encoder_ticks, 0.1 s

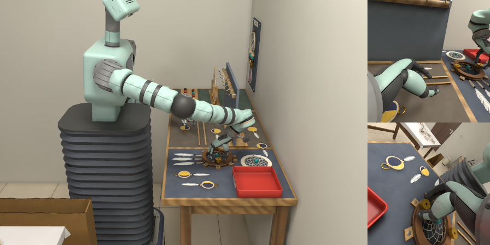R joints 74 39 -81 55 150 -128 -106, 486 -243 38, 1 -1 -100, -100 -3 -1, 30, tips 12 18 104, 20 61 106, 5 61 106. L joints -2 13 -34 130 18 -69 89, 368 15 75, 18 -72 -67, -97 -24 0, 15, tips 13 -20 104, 13 -58 105, 5 -36 62. Torso joints 265. Base. Camera 345 -1509 798, 0 91 -42, 100 0 0
2887,2491,1129,2675,3759,590,841,30,12,18,104,20,61,106,5,61,106,2030,2195,1658,3526,2254,1263,3059,15,13,-20,104,13,-58,105,5,-36,62,265,0,0,2048

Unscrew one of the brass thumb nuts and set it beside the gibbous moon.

2856,2546,1162,2686,3795,725,981,30,12,18,104,21,61,106,5,60,106,2030,2195,1658,3526,2254,1263,3059,15,13,-20,104,13,-59,105,5,-36,62,265,0,0,2048
